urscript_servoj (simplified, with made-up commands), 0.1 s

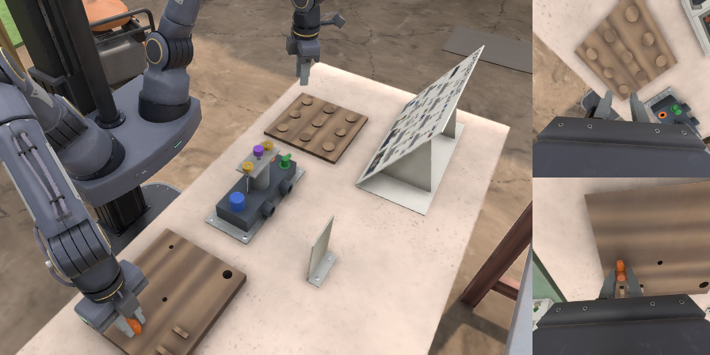R joints 14 29 -13 83 -9 51 -22, 516 -431 59, 18 0 -98, -1 100 0, 18. L joints -6 16 -7 88 -19 76 -131, 459 285 176, 0 0 -100, 72 -70 0, 31. Torso joints 436. Base. Camera 890 -570 806, -36 57 -73, 84 54 1
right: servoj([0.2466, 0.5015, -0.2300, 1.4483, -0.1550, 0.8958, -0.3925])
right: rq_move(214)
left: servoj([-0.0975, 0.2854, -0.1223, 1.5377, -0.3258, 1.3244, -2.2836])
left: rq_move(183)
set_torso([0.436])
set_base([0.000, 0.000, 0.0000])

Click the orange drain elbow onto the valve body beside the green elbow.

right: servoj([0.1826, 0.4563, -0.2497, 1.4602, -0.1793, 0.9378, -0.3063])
right: rq_move(237)
set_base([0.000, 0.000, -0.0001])
